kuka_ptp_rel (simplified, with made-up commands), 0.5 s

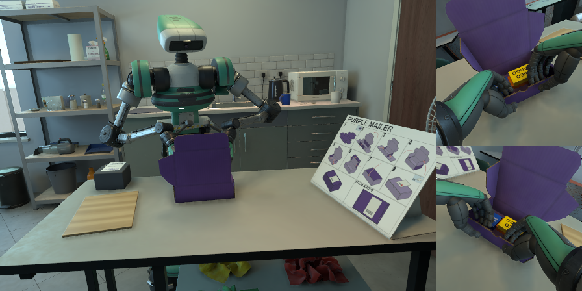R joints 12 33 -37 122 14 -63 56, 431 -45 65, 5 38 -92, 100 1 6, 12, tips 16 34 124, 23 61 126, 4 60 125, -12 59 121, -27 60 109. L joints 36 46 -60 116 29 -49 60, 445 33 60, -3 -38 -92, -97 22 -6, 24, tips 15 -26 124, 21 -66 125, 4 -64 125, -12 -64 122, -28 -66 109. Torso joints 284. Base. Camera 1509 -209 456, -94 24 -25, 26 97 -5

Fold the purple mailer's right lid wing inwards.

R: PTP_REL {A1 -4.15, A2 17.13, A3 13.55, A4 1.34, A5 26.68, A6 11.93, A7 -10.79}
R: GRIP(27.2)
R: SET_thumb({thumb_x -0.3, thumb_y -4.1, thumb_z 0.0})
R: SET_index({index_x -0.4, index_y 3.5, index_z -0.2})
R: SET_middle({middle_x -0.1, middle_y 4.2, middle_z -0.3})
R: SET_ring({ring_x 0.0, ring_y 3.6, ring_z 0.2})
R: SET_little({little_x 1.5, little_y 5.4, little_z 0.1})
L: PTP_REL {A1 -0.26, A2 -0.11, A3 -0.10, A4 -0.53, A5 -0.19, A6 0.58, A7 -0.13}
L: GRIP(8.7)
L: SET_thumb({thumb_x 0.2, thumb_y -5.2, thumb_z 0.1})
L: SET_index({index_x 0.0, index_y 5.5, index_z 0.1})
L: SET_middle({middle_x 0.0, middle_y 7.3, middle_z 0.2})
L: SET_ring({ring_x 0.0, ring_y 7.4, ring_z 0.1})
L: SET_little({little_x 0.6, little_y 6.9, little_z 0.1})
